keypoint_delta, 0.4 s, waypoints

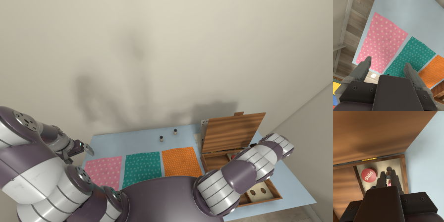R 618 841 349, -4 98 19, 99 2 14, 16. L -452 597 227, 0 100 0, 89 0 46, 94. Base. Camera 931, 0 72 69, 100 0 0

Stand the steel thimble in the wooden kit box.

R499537499505500502496499501 L500500500 B500500500
